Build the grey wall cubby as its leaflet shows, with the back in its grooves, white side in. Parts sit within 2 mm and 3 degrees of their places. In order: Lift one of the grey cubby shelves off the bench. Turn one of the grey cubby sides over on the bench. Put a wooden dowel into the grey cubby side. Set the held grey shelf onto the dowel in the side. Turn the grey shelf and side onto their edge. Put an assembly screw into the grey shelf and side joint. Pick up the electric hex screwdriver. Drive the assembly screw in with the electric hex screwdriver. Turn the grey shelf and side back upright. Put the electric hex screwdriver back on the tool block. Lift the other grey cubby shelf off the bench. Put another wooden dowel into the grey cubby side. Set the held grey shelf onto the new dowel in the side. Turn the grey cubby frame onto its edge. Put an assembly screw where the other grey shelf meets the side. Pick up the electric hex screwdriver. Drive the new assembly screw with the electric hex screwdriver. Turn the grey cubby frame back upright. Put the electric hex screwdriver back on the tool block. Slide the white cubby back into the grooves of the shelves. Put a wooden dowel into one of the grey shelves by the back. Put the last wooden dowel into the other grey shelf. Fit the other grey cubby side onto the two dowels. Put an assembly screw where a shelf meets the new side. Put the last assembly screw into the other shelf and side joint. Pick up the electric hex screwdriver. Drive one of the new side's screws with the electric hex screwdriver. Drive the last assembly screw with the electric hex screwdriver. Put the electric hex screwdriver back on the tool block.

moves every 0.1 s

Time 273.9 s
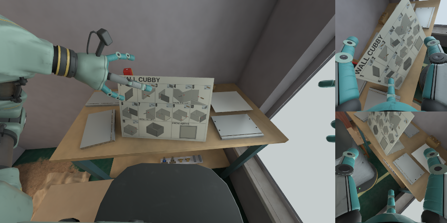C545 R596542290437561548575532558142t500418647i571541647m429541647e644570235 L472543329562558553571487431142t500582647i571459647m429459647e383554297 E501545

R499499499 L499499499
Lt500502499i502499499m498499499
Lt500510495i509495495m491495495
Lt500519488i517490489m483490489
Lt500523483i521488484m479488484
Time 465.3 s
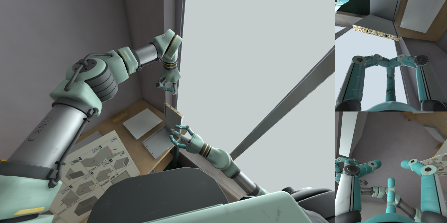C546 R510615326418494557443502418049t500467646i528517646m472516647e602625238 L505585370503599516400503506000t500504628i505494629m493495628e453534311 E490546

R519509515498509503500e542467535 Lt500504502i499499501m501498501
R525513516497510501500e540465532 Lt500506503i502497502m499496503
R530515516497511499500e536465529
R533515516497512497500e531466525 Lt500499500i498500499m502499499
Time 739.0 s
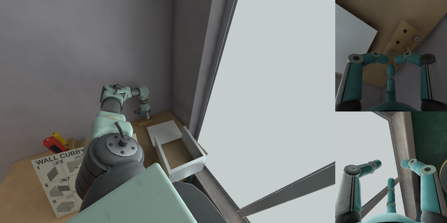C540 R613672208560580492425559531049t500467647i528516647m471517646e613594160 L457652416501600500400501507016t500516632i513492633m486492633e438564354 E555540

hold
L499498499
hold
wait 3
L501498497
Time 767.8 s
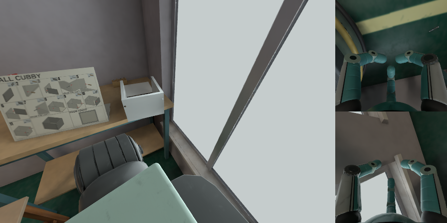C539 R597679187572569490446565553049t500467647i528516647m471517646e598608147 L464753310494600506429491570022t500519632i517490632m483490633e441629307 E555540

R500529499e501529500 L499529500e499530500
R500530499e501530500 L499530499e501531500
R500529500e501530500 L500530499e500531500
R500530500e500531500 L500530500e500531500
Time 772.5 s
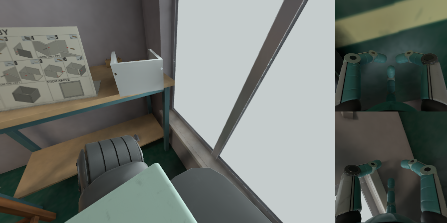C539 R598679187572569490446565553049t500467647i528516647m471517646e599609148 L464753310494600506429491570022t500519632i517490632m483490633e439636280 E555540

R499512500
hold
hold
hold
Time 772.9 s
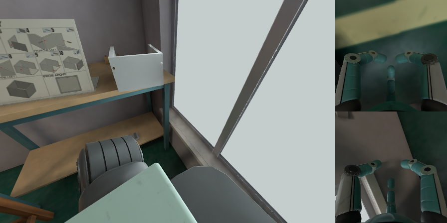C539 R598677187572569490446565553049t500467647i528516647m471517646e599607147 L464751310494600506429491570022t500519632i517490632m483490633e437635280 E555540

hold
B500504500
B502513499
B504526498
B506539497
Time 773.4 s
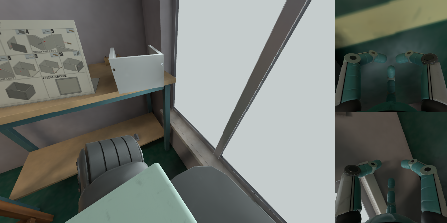C539 R597678187572569490446565553049t500467647i528516647m471517646e598607148 L463751311494600507429491570022t500519632i517490632m483490633e437635281 E555540

B507551496
B508560495
B509566495
B509568495
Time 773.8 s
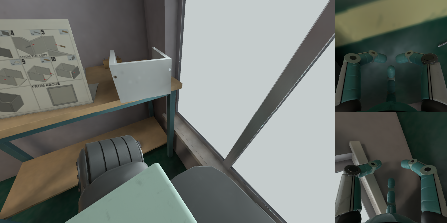C539 R597678187572569490446565553049t500467647i528516647m471517646e598607147 L464751310494600506429491570022t500519632i517490632m483490633e437635280 E555540

B509568495
B509566495
B509560496
B507551496
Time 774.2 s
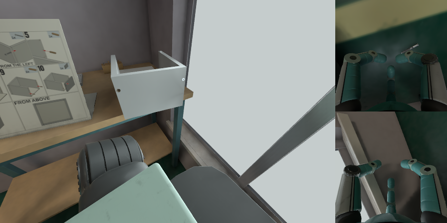C540 R598677186572568489446565553049t500467647i528516647m471517646e599607146 L464751309494600506429491570022t500519632i517490632m483490633e438635280 E555540

B506540497
B504528498
B502514499
hold
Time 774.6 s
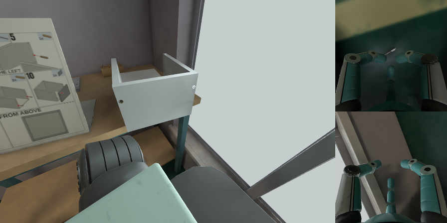C540 R598677186572569489446565553049t500467647i528516647m471517646e599607146 L464751309494600506429491570022t500519632i517490632m483490633e438635279 E555540

hold
hold
hold
hold
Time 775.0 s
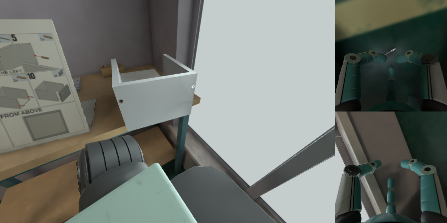C539 R597678187572569490446565553049t500467647i528516647m471517646e598607147 L464751310494600506429491570022t500519632i517490632m483490633e437635280 E555540

R500499500
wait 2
L498502501t500498500i498501500m502501500
L496504503500499499500t500498499i497501499m503502498
L493509505499498499500t500493496i491505495m509506494
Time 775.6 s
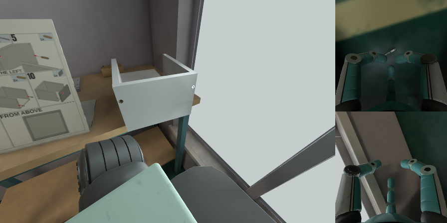C539 R598678187572569490446565553049t500467647i528516647m471517646e599607147 L463752310494600506429491570018t500517632i515491632m485491632e438635280 E555540

L491512507t500498499i498501499m502502498
L492514506499498499500t500495498i493504496m507504496
L494514505t500503503i504498503m496497504
L496512503
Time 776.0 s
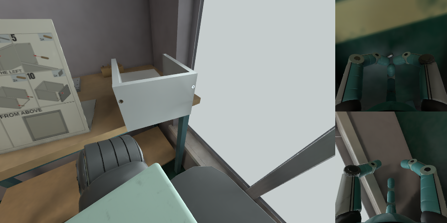C539 R598678187572569490446565553049t500467647i528516647m471517646e599607147 L461756312495600505428493569010t500514631i511493630m489494630e441636284 E555540

L498509502m495497504
hold
hold
hold
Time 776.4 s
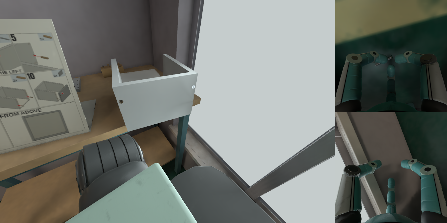C539 R598678187572569490446565553049t500467647i528516647m471517646e599607147 L461758312495600505428493569018t500517633i515492632m486492633e444636285 E555540

R499499500 L500500500
hold
hold
L500501500
L500502500
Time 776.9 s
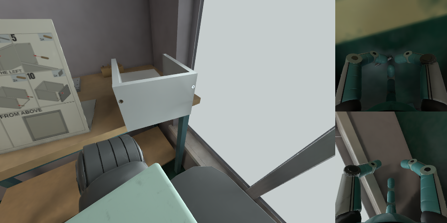C539 R597678187572569490446565553049t500467647i528516647m471517646e598607147 L461758312495600505428493569018t500517633i515491632m486492633e444637285 E555540

L500504500
L500506500
L500508500500500499500
L500509500
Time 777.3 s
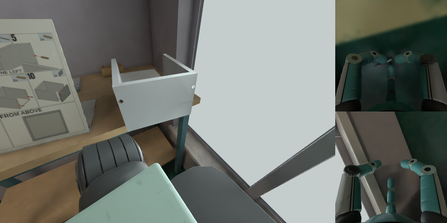C539 R597678187572569490446565553049t500467647i528516647m471517646e598607147 L461760312495600505428493569018t500517633i515491632m486492633e447637286 E555540

L500507500
L500505500
L500503500
hold
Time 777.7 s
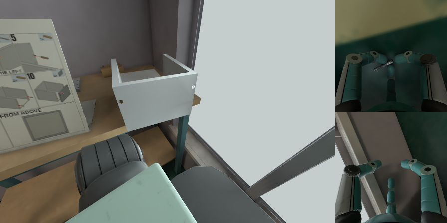C539 R597678187572569490446565553049t500467647i528516647m471517646e598607147 L461762312496600505427493568018t500517633i515492632m486492632e450638288 E555540

hold
Li500500501
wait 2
Lt500495500i496502501m504502501
hold
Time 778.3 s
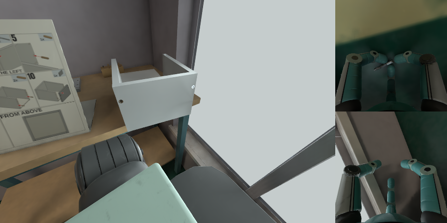C539 R597678187572569490446565553049t500467647i528516647m471517646e598607147 L461762312496600505427493568015t500515633i514493632m486493632e450638288 E555540

Lt500495500
Lt500495500i496502500m504502500
Lt500495500i496502500m504502500
Lt500495500i496502500m504502500
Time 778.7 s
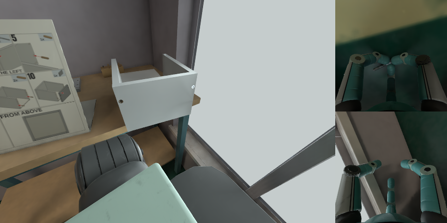C539 R597678187572569490446565553049t500467647i528516647m471517646e598607147 L461762312496600505427493568005t500509633i511494632m490495632e450638288 E555540

Lt500495500i496502501m504502501
Lt500499499i499500499m501501499
Lt500498497i496502497m503502497
Lt500498497m504503496
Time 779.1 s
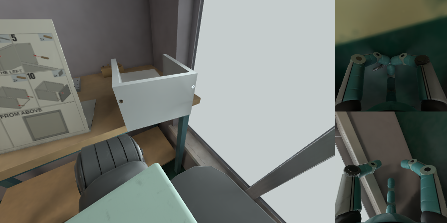C539 R597678187572569490446565553049t500467647i528516647m471517646e598607147 L461762312496600505427493569003t500508632i510495632m491495632e450638288 E555540

Lt500496498i495502497m505503497
Lt500497499i496502498
Lm504501498
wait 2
L500498500
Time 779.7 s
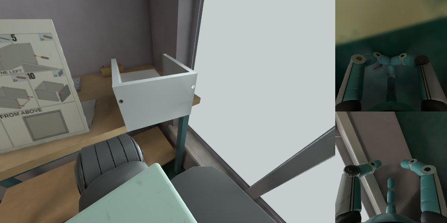C539 R597678187572569490446565553049t500467647i528516647m471517646e598607147 L461762312496600505427493568002t500507632i509495631m492496631e450638288 E555540

L500497500
L500494499
L500492500
L500491500
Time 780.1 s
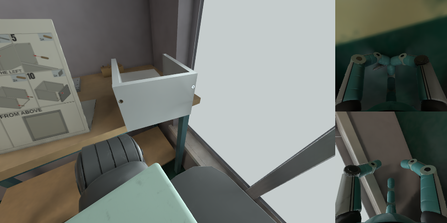C539 R597678187572569490446565553049t500467647i528516647m471517646e598607147 L461761312495600505428493569002t500507632i509495632m492496631e448638287 E555540

L500492500
hold
hold
hold
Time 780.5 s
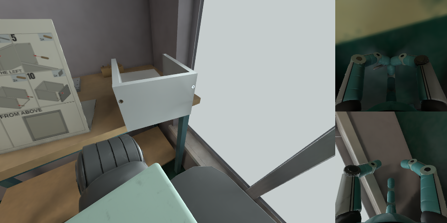C539 R597678187572569490446565553049t500467647i528516647m471517646e598607147 L461760312495600505428493569002t500507632i509495632m492496631e446637286 E555540

hold
Lt500497498i495503497m505501498
L500498500t500495496i493504495m507503496
Li492505495
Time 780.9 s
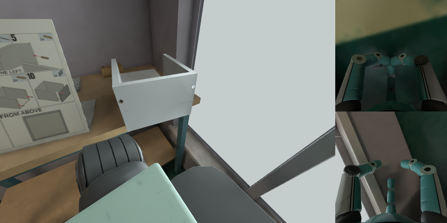C539 R597678187572569490446565553049t500467647i528516647m471517646e598607147 L461759312495600505428493569001t500506632i509495632m492496631e445637286 E555540

L500497500m507503496
L500497500
L500496500
L501494499499500500500
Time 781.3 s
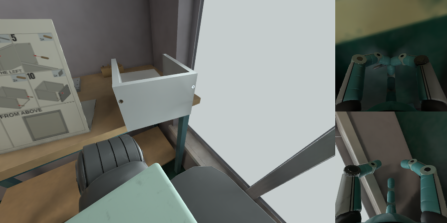C539 R597678187572569490446565553049t500467647i528516647m471517646e598607147 L461759312495600505428493569001t500506632i509496632m492496632e444637286 E555540

L502491498
L504487496
L504485495
L505484495
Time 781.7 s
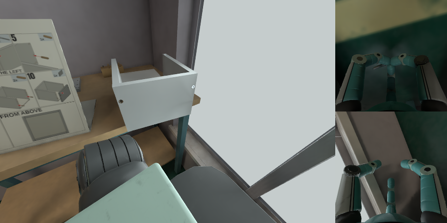C539 R597678187572569490446565553049t500467647i528516647m471517646e598607147 L462755311495600504427494569001t500506632i509496632m492496632e441636284 E555540

L504486496
L503490497
hold
hold
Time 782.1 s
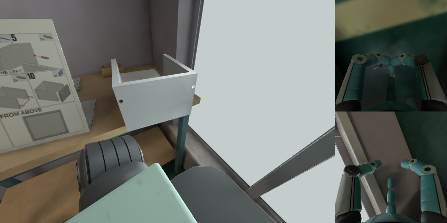C539 R597678187572569490446565553049t500467647i528516647m471517646e598607147 L462753310495600504428494569001t500506632i509496632m492496632e438634282 E555540

L501499500
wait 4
L501500500
hold
hold
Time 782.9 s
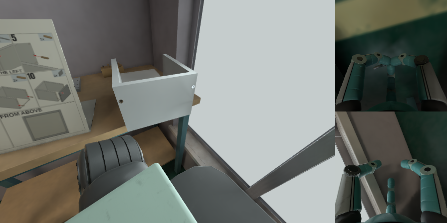C539 R597678187572569490446565553049t500467647i528516647m471517646e598607147 L463753310495600504427494569001t500506632i509496632m492496632e438635282 E555540

hold
B500499500
B499491500
B498475500
B497459501
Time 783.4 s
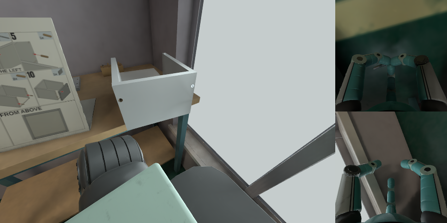C540 R598677186572568489446565553049t500467647i528516647m471517646e600607144 L464753309496600504428494569001t500506632i509496632m492496632e439634280 E555540

B496450501
B496450501
B496458500
B498474500
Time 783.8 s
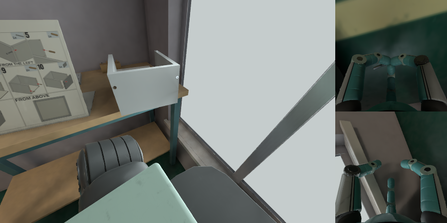C539 R597678187572569490446565553049t500467647i528516647m471517646e598607148 L462752311495600505428493569001t500506632i509496632m492496632e437635283 E555540

B496491504
B488499517
B474499536
Lt500496497i492504494m508502495 B461496554
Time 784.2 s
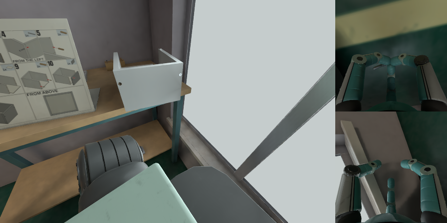C540 R597677186572569489446565553049t500467647i528516647m471517646e598607146 L462753309495600504427494569001t500506632i509496632m492496632e435635279 E555540

B453495565
B450494568
L501499500 B453495565
B461496554
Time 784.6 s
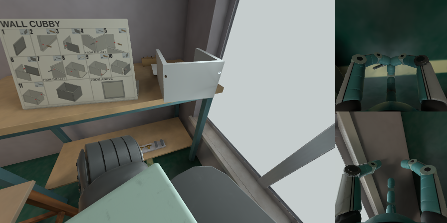C539 R598677186572569490446565553049t500467647i528516647m471517646e598607147 L463753310496600504427494569001t500506632i509496632m492496632e435635280 E555540

B474497538
B488498518
hold
hold
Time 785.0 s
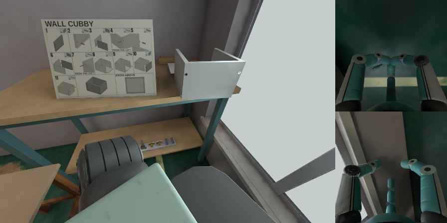C539 R598678187572569490446565553049t500467647i528516647m471517646e599607147 L463753310496600504428494569001t500506632i509496632m492496632e438635283 E555540

hold
hold
hold
R500497500 L500497500
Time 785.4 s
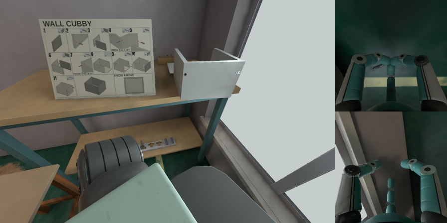C539 R597678187572569490446565553049t500467647i528516647m471517646e599607147 L463753310495600504427494569001t500506632i509496632m492496632e438635282 E555540

R500494500e500496500 L500495500e500495500
R500490500e500491500 L500490500e500491500
R499486500e500486501 L500486500e501486500
R499481500e500482501 L500481500e501481500
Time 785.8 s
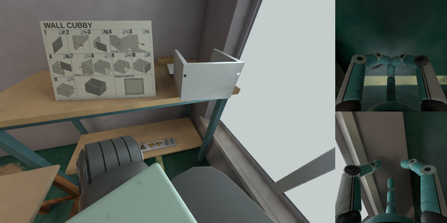C539 R598677187572569490446565553049t500467647i528516647m471517646e598607147 L463752310495600504427494569001t500506632i509496632m492496632e438635282 E555540

R499477500e500477501 L500477500e501477500
R500472500e500473500 L500472500e500473500
R500468500e500470499 L500468500e498470500
R500463500e500468497 L500463500e494468499
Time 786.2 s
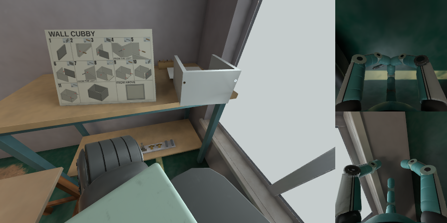C539 R597677187572569490446565553049t500467647i528516647m471517646e598607147 L463752310495600504427494569001t500506632i509496632m492496632e437634282 E555540

R499463500e500469497 L500463500e494468499
R499465499e500469498 L499466500e496469499
R500469499e500470499 L500469500e499470500
R500470499e500470500 L499470500e500471500
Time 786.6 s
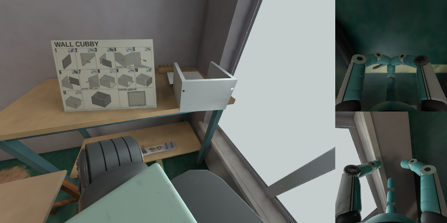C539 R597676187572569490446565553049t500467647i528516647m471517646e598606146 L463751310495600504428494569001t500506632i509496632m492496632e436633282 E555540

R500469500e500470500 L500469500e500470500
R500470500e500470501 L500470500e501470500
R499469500e500470500 L500470500e501470500
R499470500e500471501 L500471500t500496498i491503494e502470500
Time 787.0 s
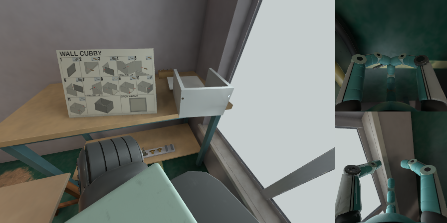C539 R598676187572569490446565553049t500467647i528516647m471517646e598606146 L463751310495600504427494569001t500506632i509496632m492496632e436633282 E555540

R499469500e500470500 L500469499e500470500
R499469500e500470500 L500469499e500470500
R500470500e500470500 L500469500e500470500
R500470500e500470500 L500470500e501471500
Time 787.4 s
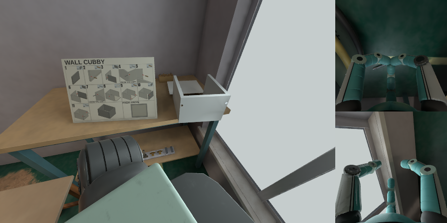C539 R597676187572569490446565553049t500467647i528516647m471517646e598607146 L463751310495600504428494569001t500506632i509495632m492496632e436634282 E555540

R500469500e500470500 L500469500e500470500
R500469500e500470500 L500469500e500470500
R499469500e500470500 L500469500e500470500
R499470499e500470501 L499470500e501470500
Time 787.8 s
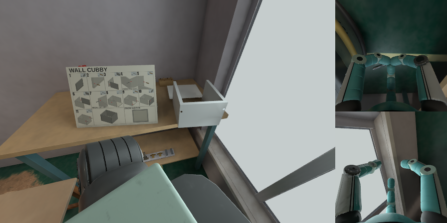C539 R597676187572569490446565553049t500467647i528516647m471517646e598607146 L463751310495600504428494569001t500506632i509495632m492496632e436634282 E555540

R499468499e500470500 L499469500e500470500
R500469500e500470500 L500470500e500470500
R500469500e500470500 L500470500e500471500
R500471500e500471501 L500471500e501471501
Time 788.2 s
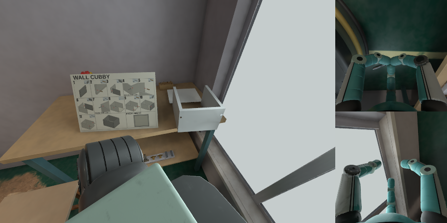C539 R597676187572569490446565553049t500467647i528516647m471517646e598607146 L463751310495600504427494569001t500506632i509495632m492496632e436634282 E555540

R499470500e500470500 L500470500e500470500
R499470500e500470501 L500470500e501470500
R499469500e500470501 L499469500e500470500
R499469500e500470500 L499469500e500470500
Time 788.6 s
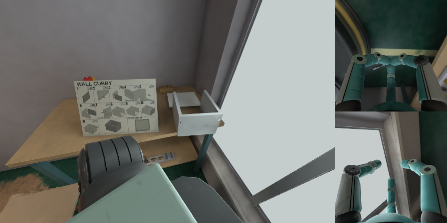C539 R597676187572569490446565553049t500467647i528516647m471517646e598607146 L463751310495600504428494569001t500506632i509495632m492496632e436634282 E555540

R500469499e500470500 L500469499e500470500
R500469500e500470500 L500470499e500470500
R500470499e500470500 L500470500e501471500
R500469500e500470500 L500470500e500470500
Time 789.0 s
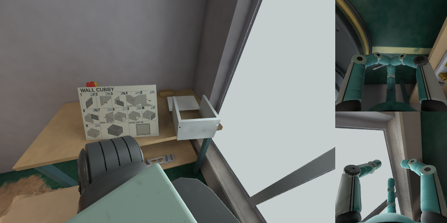C539 R597676187572569490446565553049t500467647i528516647m471517646e598606146 L463751310495600504428494569001t500506632i509495632m492496632e436633282 E555540

R499469500e500470500 L500469500e500470500
R499469500e500470501 L500469500e500470500
R499469499e500470501 L499469500e500470500
R499469499e500470500 L499469500e500470500
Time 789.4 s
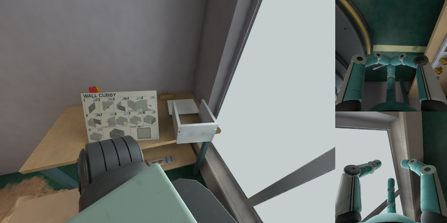C539 R597676187572569490446565553049t500467647i528516647m471517646e598607146 L463751310495600504428494569001t500506632i509495632m492496632e436634282 E555540

R500469500e500470500 L499470500e500470500
R500470500e500470501 L500471499e501471501
R499473500e500471502 L500473500e503472501
R499476500e501472504 L500476500e507473502
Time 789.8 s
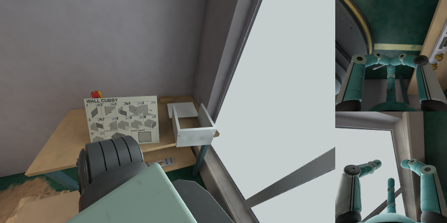C539 R597676187572569490446565553049t500467647i528516647m471517646e598606146 L463751310495600504427494569001t500506632i509495632m492496632e436633282 E555540

R499481500e500477503 L500481500e506478502
R499485500e500483502 L500486500e504484501
Re500491501 L500491500e501491500
hold
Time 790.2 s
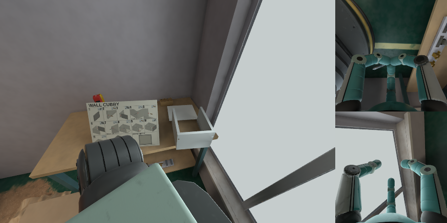C539 R597678187572569490446565553049t500467647i528516647m471517646e598607147 L463753310495600504428494569001t500506632i509495632m492496632e438635282 E555540

hold
R500497499
hold
hold
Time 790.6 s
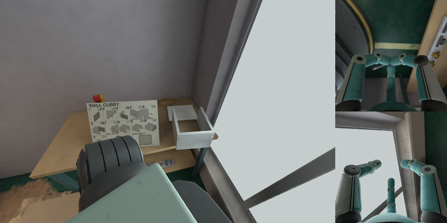C539 R597678187572569490446565553049t500467647i528516647m471517646e598607147 L463753310495600504428494569001t500506632i509495632m492496632e438635282 E555540

hold
L500498500
L503495498500497498500
L507491497499494496500
L515485494498488492500
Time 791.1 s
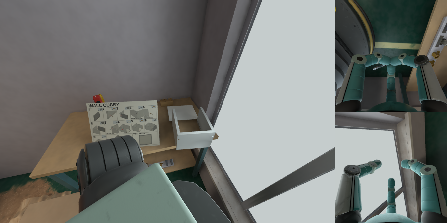C539 R597678187572569490446565553049t500467647i528516647m471517646e598607147 L464752310497600504426495567001t500506632i509495632m492496632e437634282 E555540

L522478491496483488500
L527473489495479485500t500496497i491504493m507502496
L531469488494476484500
L533467488493475483500
